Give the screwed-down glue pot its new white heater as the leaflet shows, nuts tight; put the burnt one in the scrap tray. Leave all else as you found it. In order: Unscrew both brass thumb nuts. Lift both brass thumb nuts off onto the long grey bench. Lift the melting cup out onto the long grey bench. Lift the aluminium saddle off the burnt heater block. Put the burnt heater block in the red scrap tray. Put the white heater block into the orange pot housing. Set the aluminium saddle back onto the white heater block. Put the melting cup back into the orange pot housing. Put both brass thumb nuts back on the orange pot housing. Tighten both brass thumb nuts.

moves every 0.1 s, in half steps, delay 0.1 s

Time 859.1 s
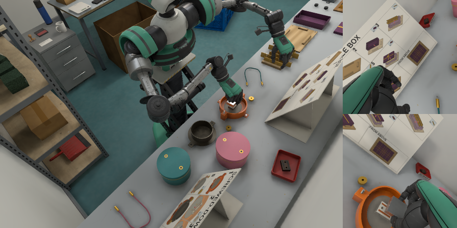C551 R548714437499600500574500433019t515523624i515570625m506545563r490543556l478542551e466674398 L611697479500600500453500588027t515482624i515424625m506456574r490460566l478460559e575663580

R501518504
R498508500
R500502500
hold
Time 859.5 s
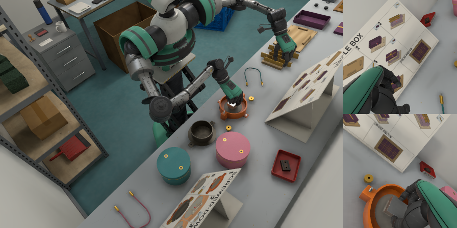C551 R548718439500600500574500433019t515523624i515570625m506545563r490543556l478542551e465675398 L612696480500600500453500588027t515482624i515424625m506456574r490460566l478460559e575662581

Rt504520495
L498500500500502500500
hold
R500500500 L500500500
